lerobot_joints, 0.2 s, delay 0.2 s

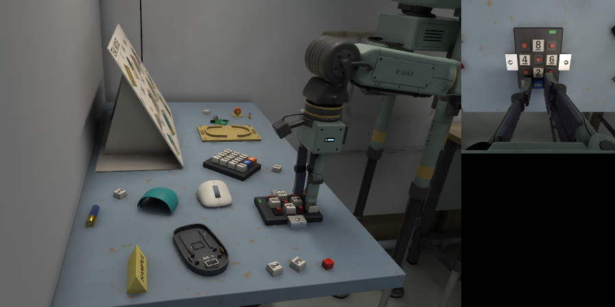R joints -93 101 84 81 80 97 6, 587 453 48, 0 0 -100, 8 -100 0, 21. Torso joints 573. Base. Camera 843 1054 396, -15 -90 -41, -99 13 7
{"j1.pos": -93.0, "j2.pos": 100.9, "j3.pos": 84.3, "j4.pos": 81.3, "j5.pos": 80.0, "j6.pos": 97.2, "j7.pos": 6.1, "grip.pos": 18, "t1.pos": 573.4, "forward.pos": 0.0, "left.pos": 0.0, "turn_left.pos": 0.0}

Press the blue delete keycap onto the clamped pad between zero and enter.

{"j1.pos": -92.9, "j2.pos": 101.0, "j3.pos": 84.2, "j4.pos": 81.2, "j5.pos": 79.8, "j6.pos": 97.4, "j7.pos": 6.1, "grip.pos": 0, "t1.pos": 573.4, "forward.pos": 0.0, "left.pos": 0.0, "turn_left.pos": 0.0}
